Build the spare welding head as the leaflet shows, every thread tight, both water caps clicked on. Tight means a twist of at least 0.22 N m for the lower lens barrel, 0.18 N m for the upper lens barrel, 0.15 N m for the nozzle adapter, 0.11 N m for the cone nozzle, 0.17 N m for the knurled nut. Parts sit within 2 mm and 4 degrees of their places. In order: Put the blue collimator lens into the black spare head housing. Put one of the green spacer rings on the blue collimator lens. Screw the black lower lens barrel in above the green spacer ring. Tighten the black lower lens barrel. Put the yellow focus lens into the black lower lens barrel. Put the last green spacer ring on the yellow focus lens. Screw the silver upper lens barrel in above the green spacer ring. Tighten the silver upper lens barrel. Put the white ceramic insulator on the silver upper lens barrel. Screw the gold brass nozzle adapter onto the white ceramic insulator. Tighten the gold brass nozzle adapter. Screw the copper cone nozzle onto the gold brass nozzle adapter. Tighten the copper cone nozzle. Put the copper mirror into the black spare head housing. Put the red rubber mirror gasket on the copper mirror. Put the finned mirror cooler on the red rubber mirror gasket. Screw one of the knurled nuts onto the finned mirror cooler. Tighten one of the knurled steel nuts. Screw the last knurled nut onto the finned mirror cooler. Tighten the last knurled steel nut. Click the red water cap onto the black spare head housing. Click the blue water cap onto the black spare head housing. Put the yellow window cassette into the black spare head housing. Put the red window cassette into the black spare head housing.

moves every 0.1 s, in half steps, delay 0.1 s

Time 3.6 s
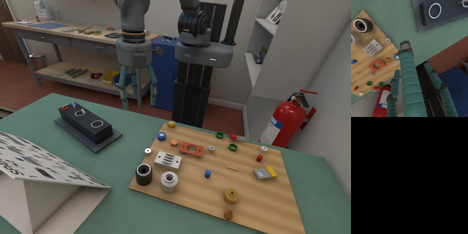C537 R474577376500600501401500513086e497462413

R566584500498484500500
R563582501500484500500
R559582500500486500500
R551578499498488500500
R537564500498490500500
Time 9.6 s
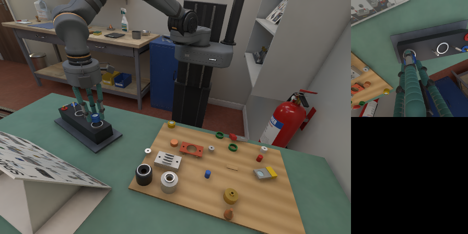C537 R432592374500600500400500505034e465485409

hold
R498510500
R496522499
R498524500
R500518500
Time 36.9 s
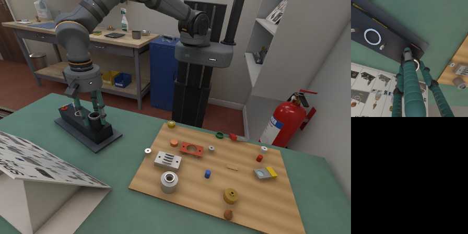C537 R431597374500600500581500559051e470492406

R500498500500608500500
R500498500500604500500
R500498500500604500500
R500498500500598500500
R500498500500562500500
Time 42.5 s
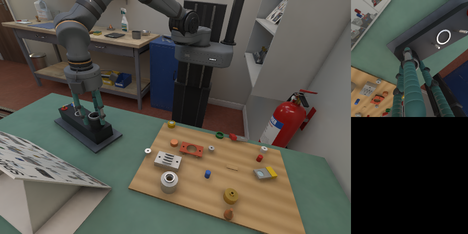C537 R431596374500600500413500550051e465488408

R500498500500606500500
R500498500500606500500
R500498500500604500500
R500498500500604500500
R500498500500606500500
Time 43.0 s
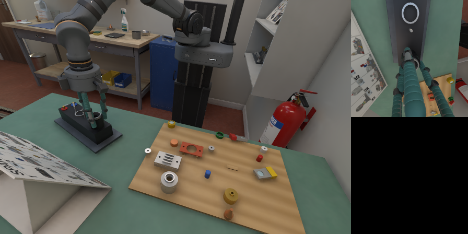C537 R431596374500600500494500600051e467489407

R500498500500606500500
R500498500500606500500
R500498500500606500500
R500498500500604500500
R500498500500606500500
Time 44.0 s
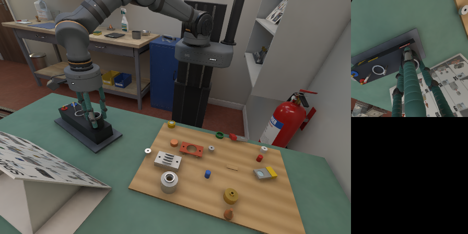C537 R431597374500600500594500465051e472494406

hold
hold
R500498500500500500500
hold
R500498500500500500510
R500498500500500500509
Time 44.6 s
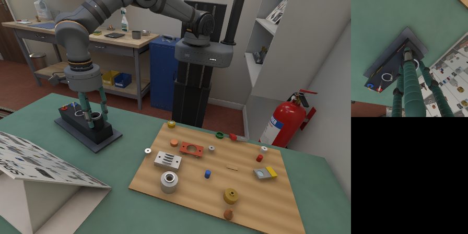C537 R431597374500600500581500441051e472495406

R500498500500494500500
R500500502500456500500
R500502500500414500500
R500502500500396500500
R500500500500392500500
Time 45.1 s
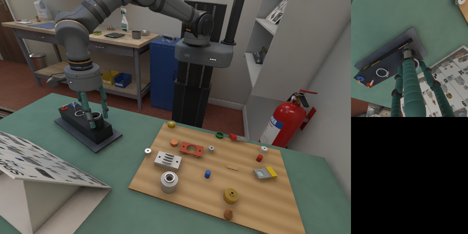C537 R431596374500600500595500470060e472494406

R500498500500392500500
R500500500500392500500
R502502500500392500500
R500500500500390500500
R500498500500390500500
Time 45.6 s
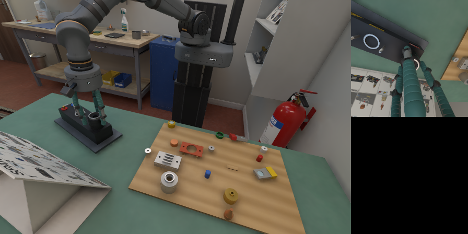C537 R431596374500600500576500565060e470491406

R500500502500392500500
R500500500500392500500
R500500500500390498500
R500500500500392498500
R500500500500392500500
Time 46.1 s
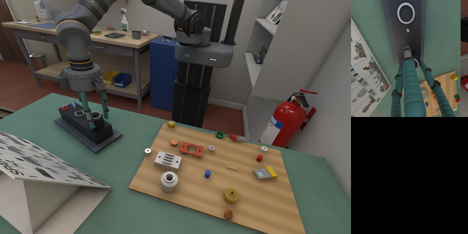C537 R431596374500600500483500599060e467489407

R500500500500392500500
R500500500500392500500
R500500500500392500500
R500500500500392500500
R500500500500392498500
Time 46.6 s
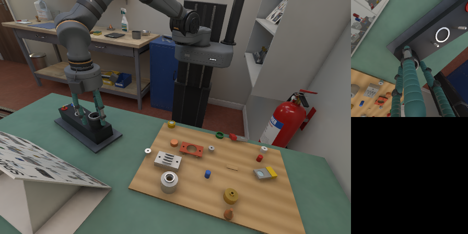C537 R431596374500600500407500538060e465487408

R500500500500392498500
R500500500500390500500
R500500500500390500500
R500500500500392500500
R500500500500392500500
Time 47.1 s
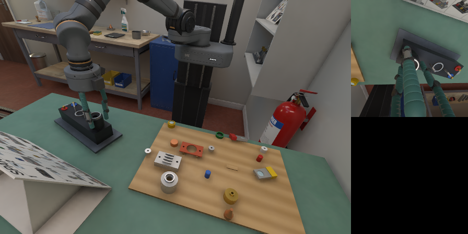C537 R431596374500600500420500440060e463487409

R500500500500392500500
R500500500500400500487
R500500500500436500500
R500500500500484500500
R500500500500540500500
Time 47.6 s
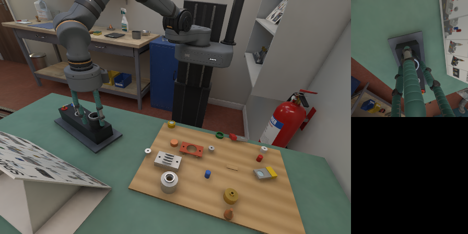C537 R431596374500600500495500400056e462487410

R500500500500584500500
R500500500500604500500
R500500500500606500500
R500500500500606500500
R500500500500606500500
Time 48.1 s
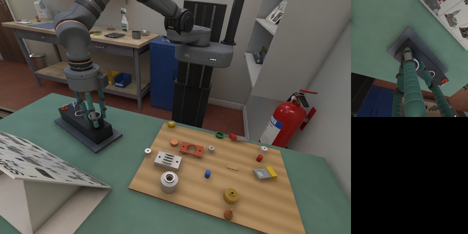C537 R431596374500600500432500427051e463487409

R500500500500604500500
R500500500500606500500
R500500500500606500500
R500500500500604500500
R500500500500606500500
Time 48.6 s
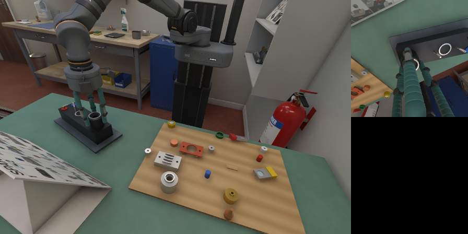C537 R431596374500600500401500517051e464487408

R500500500500606500500
R500500500500604500500
R500500500500604500500
R500500500500606500500
R500498500500606500500
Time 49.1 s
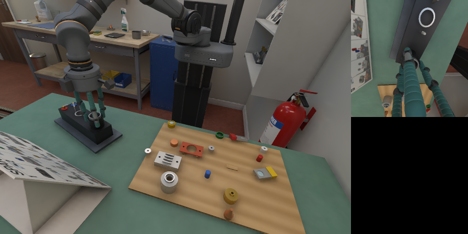C537 R431596374500600500460500592051e466489407

R500498500500606500500
R500498500500604500500
R500498500500606500500
R500498500500606500500
R500498500500604500500e513512499
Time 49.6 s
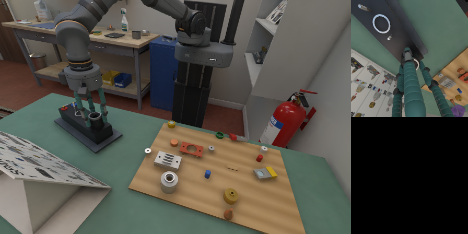C537 R431596374500600500555500583051e468490406

R500498500500606500500
R500498500500608500500
R500500500500610500500
R500500500500610502500
R500500500500602502500
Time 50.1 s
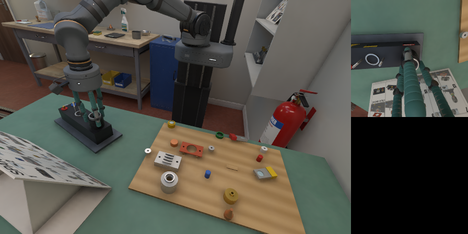C537 R431596374501600500600499501052e471493406

R500500500500564500500
R500500500500526500500
hold
hold
hold
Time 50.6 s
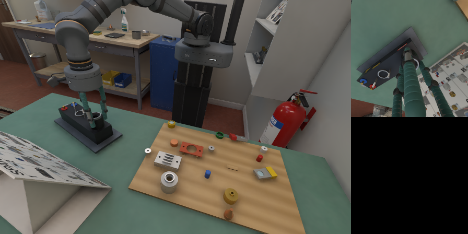C537 R431596374500600500589500455051e472494406

hold
R500502500
hold
hold
R500502500500516500500
R500502500500530500500
R500502500500524500500
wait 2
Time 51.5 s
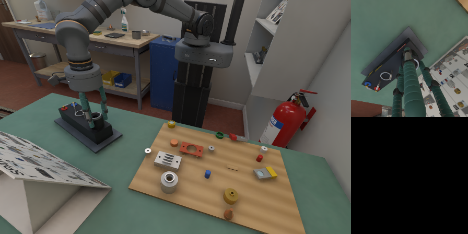C537 R431596374500600500584500446052e472495406

R500502500500508500512
hold
hold
hold
hold
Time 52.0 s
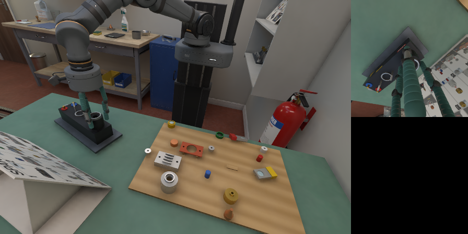C537 R432597374500600500582500443064e472495406

hold
R500480500
R500458500
R503444503
R515442505500498500504
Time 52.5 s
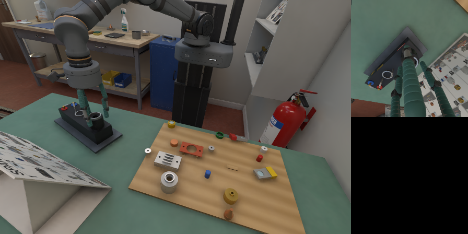C537 R431592374500600500582500442064e473492407

R540454513500490500500
R569470521502480498500
R591488525502474498500
R600500530502470500500
R604512532502468500500
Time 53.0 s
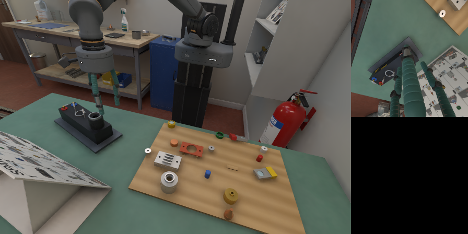C537 R445582378500600500588500453068e485479410

R603518534502468498500
R602522532502470498500
R602526532500470498500
R600530531500470498500
R600534531502470498500
